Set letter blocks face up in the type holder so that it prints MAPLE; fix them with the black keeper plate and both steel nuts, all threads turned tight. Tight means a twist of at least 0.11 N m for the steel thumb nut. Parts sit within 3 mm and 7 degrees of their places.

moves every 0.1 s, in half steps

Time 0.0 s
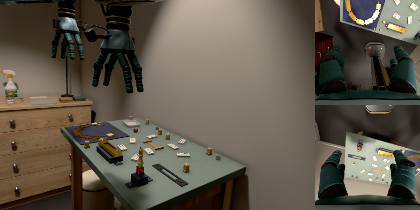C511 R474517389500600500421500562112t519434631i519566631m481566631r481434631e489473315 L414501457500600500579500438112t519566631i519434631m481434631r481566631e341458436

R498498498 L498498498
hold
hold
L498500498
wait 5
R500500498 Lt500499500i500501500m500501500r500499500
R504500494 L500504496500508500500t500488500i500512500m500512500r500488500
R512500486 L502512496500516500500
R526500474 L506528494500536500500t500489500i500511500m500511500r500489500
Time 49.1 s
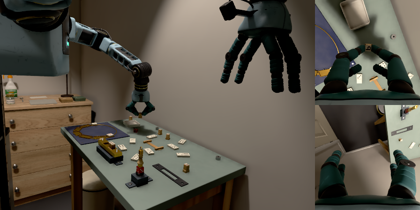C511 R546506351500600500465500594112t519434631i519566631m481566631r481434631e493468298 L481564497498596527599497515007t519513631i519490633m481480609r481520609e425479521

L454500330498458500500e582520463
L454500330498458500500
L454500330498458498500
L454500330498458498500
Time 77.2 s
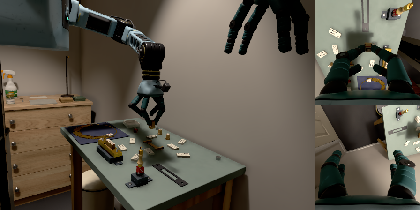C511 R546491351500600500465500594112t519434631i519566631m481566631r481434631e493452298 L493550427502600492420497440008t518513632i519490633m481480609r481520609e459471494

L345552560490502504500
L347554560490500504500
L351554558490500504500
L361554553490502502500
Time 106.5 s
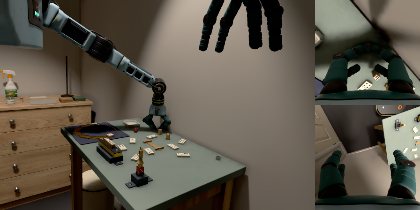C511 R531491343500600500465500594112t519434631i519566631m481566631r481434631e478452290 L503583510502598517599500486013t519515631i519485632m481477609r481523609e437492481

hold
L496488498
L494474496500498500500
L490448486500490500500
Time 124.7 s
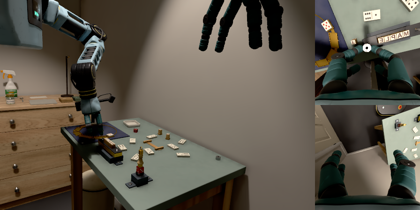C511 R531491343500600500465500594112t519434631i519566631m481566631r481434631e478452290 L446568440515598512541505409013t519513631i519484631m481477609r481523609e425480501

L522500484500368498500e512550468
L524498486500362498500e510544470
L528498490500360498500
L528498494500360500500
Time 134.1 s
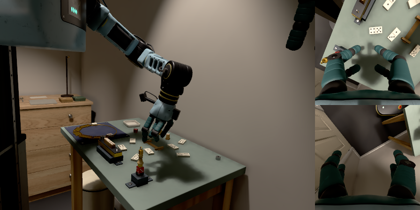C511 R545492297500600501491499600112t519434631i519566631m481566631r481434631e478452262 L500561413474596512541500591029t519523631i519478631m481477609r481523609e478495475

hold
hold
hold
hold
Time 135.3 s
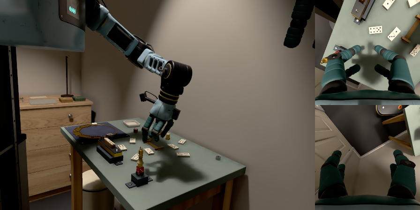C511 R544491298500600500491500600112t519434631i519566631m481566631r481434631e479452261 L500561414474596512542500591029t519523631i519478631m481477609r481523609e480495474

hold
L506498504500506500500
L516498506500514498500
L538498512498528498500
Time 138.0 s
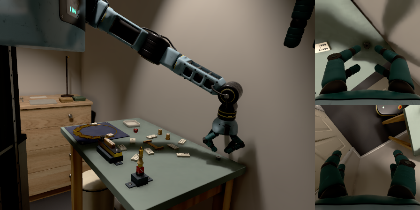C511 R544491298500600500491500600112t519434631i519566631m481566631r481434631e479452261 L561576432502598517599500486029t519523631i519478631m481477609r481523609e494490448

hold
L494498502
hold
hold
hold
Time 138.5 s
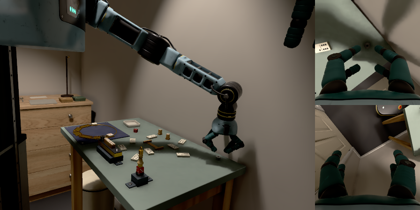C511 R544491298500600500491500600112t519434631i519566631m481566631r481434631e479452261 L561576432502598517599500486029t519523631i519478631m481477609r481523609e494490448

hold
L496502500
L496506500
L496514500
L496520502
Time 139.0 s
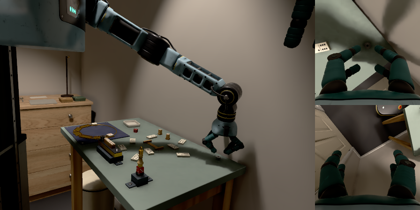C511 R544491298500600500491500600112t519434631i519566631m481566631r481434631e479452261 L560578432502598517599500486029t519523631i519478631m481477609r481523609e494490447

L496526502
L496528500
L496524502
L496518500
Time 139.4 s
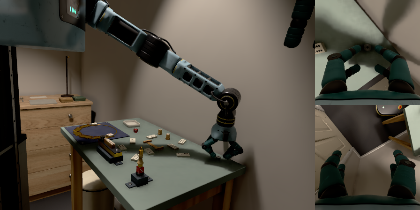C511 R544491298500600500491500600112t519434631i519566631m481566631r481434631e479452261 L560582432502598517599500486029t519523631i519478631m481477609r481523609e494492443

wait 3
L496498502
hold
hold
Lt500491500i500508501
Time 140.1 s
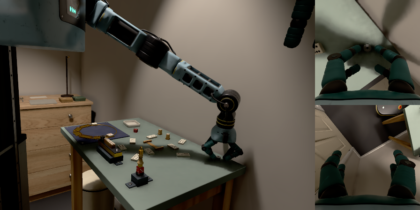C511 R544491298500600500491500600112t519434631i519566631m481566631r481434631e479452261 L560583432502598517599500486029t519523631i519478631m481477609r481523609e494493440

hold
Li500507500
hold
Lt500497499i500504499
Lt500496499i500506499
Lt500495498i500507498
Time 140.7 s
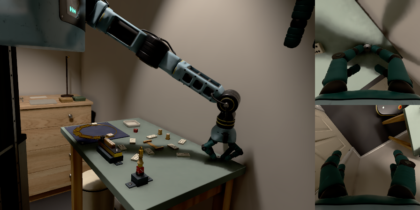C511 R544491298500600500491500600112t519434631i519566631m481566631r481434631e479452261 L560583432502598517599500486014t519515631i519484632m481477609r481523609e494493440

Lt500495498i500509498
Lt500494498i500510497
Li500511496
hold
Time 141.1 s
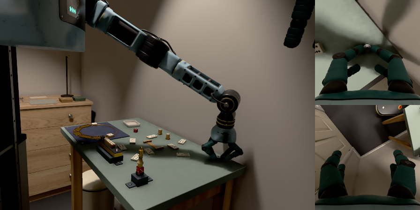C511 R544491298500600500491500600112t519434631i519566631m481566631r481434631e479452261 L560583432502598517599500486013t519514631i519485632m481477609r481523609e494493440

hold
L496488502
L492472500
L482444492
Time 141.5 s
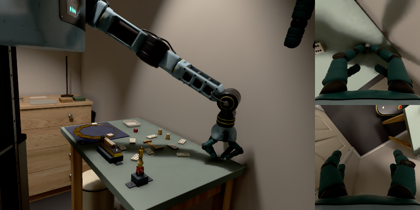C511 R544491298500600500491500600112t519434631i519566631m481566631r481434631e479452261 L560581431503598518599500486013t519514631i519485632m481477609r481523609e494492442

L466420480
L446402467
L434398459
L436412461
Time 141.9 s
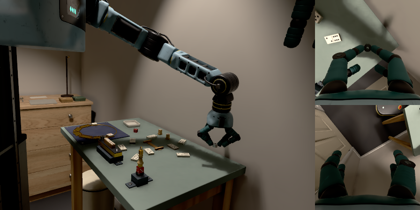C511 R544491298500600500491500600112t519434631i519566631m481566631r481434631e479452261 L553567426504598517599499486013t519514631i519485632m481477609r481523609e493487458

L448436469
L466460480
hold
hold
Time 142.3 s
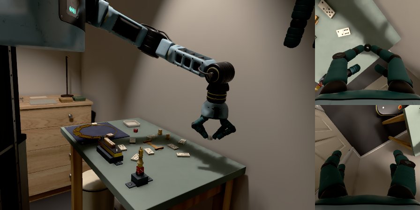C511 R544491298500600500491500600112t519434631i519566631m481566631r481434631e479452261 L548561423503598517599499486013t519514631i519485632m481477609r481523609e492484463

hold
hold
hold
B499500503
B498499513
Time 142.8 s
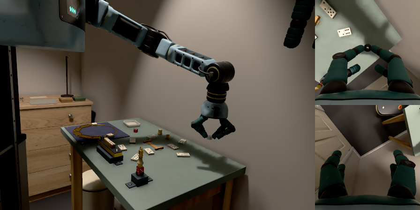C511 R545491298500600500491500600112t519434631i519566631m481566631r481434631e479452261 L548560423502598517599500486013t519514631i519485632m481477609r481523609e492484463

B496498528
B493497542
B490497554
B489496564
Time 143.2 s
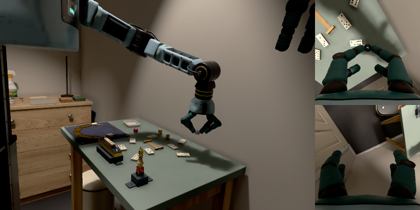C511 R551491313500600500478500598112t519434631i519566631m481566631r481434631e489452267 L538561438500598518600500499013t519514631i519485632m481477609r481523609e480484469

L496498502 B488496572
B487495576
B487495577
B488495575
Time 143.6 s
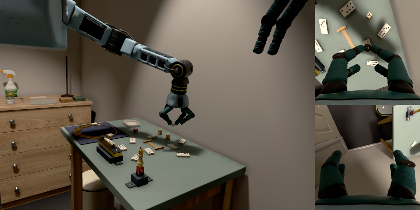C511 R556491337500600500460500592112t519434631i519566631m481566631r481434631e506452281 L520560457497598517598500518013t519514631i519485632m481477609r481523609e454484477

B489496569
B490497560
B492497549
B494498536
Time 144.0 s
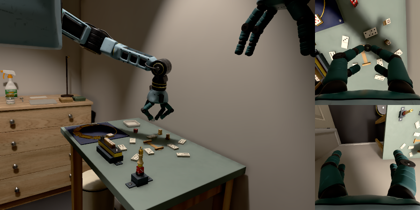C511 R557491361500600500443500582112t519434631i519566631m481566631r481434631e517452296 L498560472494598516593500537013t519514631i519485632m481477609r481523609e432484479

B496499522
hold
hold
hold
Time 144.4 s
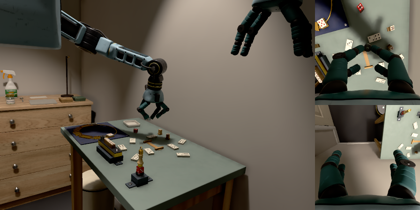C511 R557491364500600500441500581112t519434631i519566631m481566631r481434631e520452299 L495560473493598516592500539013t519514631i519485632m481477609r481523609e427484479

hold
hold
hold
L494498490500494500500
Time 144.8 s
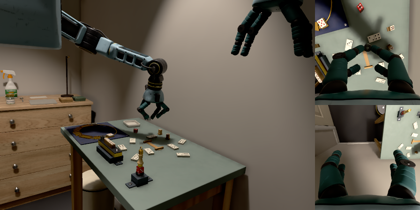C511 R557491364500600500441500581112t519434631i519566631m481566631r481434631e519452299 L495560473493598516592500539013t519514631i519485632m481477609r481523609e427484479

L492498478500484500500
L486500456500468500500
L479500434500452500500
L471500406500436500500
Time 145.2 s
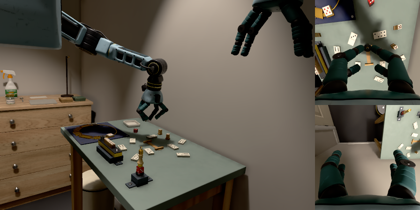C511 R557491364500600500441500581112t519434631i519566631m481566631r481434631e519452299 L494560466491598515584500554013t519514631i519485632m481477609r481523609e427485478

L463500382500424500500
L457500368500416500500
L451502360500414500500
L449506359500412500500
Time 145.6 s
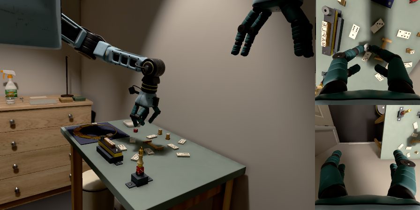C511 R557491364500600500441500581112t519434631i519566631m481566631r481434631e519452299 L487561446486598510553499585013t519514631i519485632m481477609r481523609e428489475

L447512359498412500500
L449520369498414500500
L453528382498420500500
L461530408498434500500
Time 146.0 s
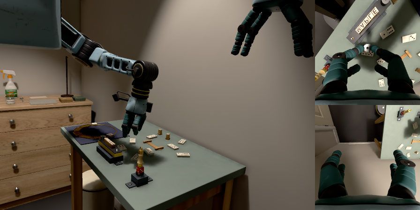C511 R557491364500600500441500581112t519434631i519566631m481566631r481434631e520452299 L480564426483599503511499599013t519514631i519485632m481477609r481523609e428497470

L471528432498448500500
L482522458498468500500
L488514478498482500500
L494508490
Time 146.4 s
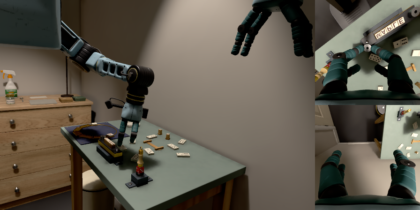C511 R557491364500600500441500581112t519434631i519566631m481566631r481434631e520452299 L477567419483599499493500600013t519514631i519485632m481477609r481523609e427501467

L496504496
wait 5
L498500502
hold
hold
hold
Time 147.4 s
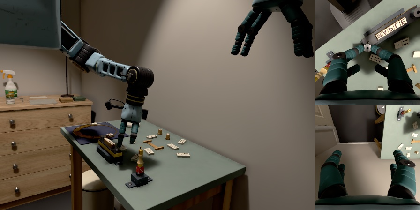C511 R557491364500600500441500581112t519434631i519566631m481566631r481434631e520452299 L477568419483599498492500600013t519514631i519485632m481477609r481523609e426502467

L490506504496490502500
L482510506494480504500
L482514506
L486512504496488502500
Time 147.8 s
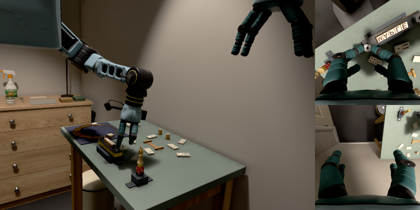C511 R557491364500600500441500581112t519434631i519566631m481566631r481434631e520452299 L476569420482598495485502599013t519514631i519485632m481477609r481523609e424503467

L492510502
L496510500
L498508500
L498508500
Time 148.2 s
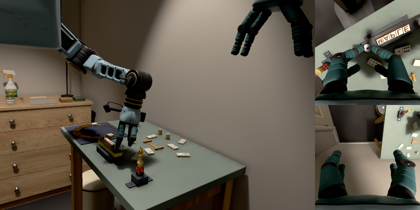C511 R557491364500600500441500581112t519434631i519566631m481566631r481434631e520452299 L475571420482598494483503598013t519514631i519485632m481477609r481523609e424503467

L498506500
L498506502
hold
hold
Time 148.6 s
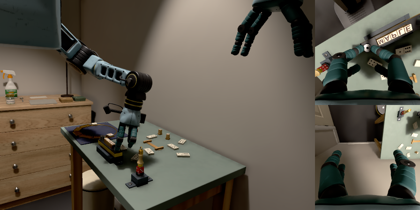C511 R557491364500600500441500581112t519434631i519566631m481566631r481434631e520452299 L475572420481598494483503598013t519514631i519485632m481477609r481523609e424504467

hold
L496500492500546494500
L494498484502594488500
L492498476500634484500
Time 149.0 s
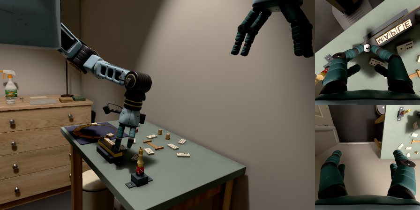C511 R557491364500600500441500581112t519434631i519566631m481566631r481434631e520452299 L475572419483599497500503600013t519514631i519485632m481477609r481523609e425503467

L486498476498650482500
L482498478494656484500
L476496482490658484500
L474498488488660488500
